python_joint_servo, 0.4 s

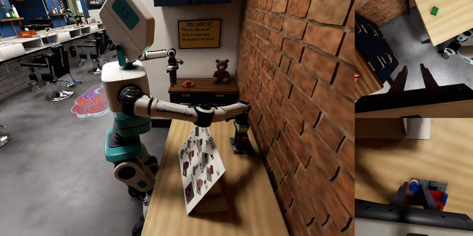R joints 77 24 -90 47 -96 78 44, 610 -246 63, 0 0 -100, 33 94 0, 44. L joints 88 78 -84 98 90 -95 -22, 420 460 219, 0 0 -100, -66 -75 0, 44. Torso joints 348. Base. Camera 43 -996 819, 22 82 -53, 96 -29 -5
right.servo_j([1.341, 0.414, -1.572, 0.826, -1.667, 1.361, 0.760])
right.gripper.move(0.044)
left.servo_j([1.543, 1.367, -1.460, 1.706, 1.577, -1.657, -0.383])
left.gripper.move(0.044)
torso.move(0.348)
base.move(0.000, 0.000, 0.000)

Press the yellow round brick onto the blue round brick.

right.servo_j([1.350, 0.423, -1.571, 0.846, -1.666, 1.370, 0.769])
left.servo_j([1.543, 1.367, -1.460, 1.707, 1.577, -1.655, -0.383])
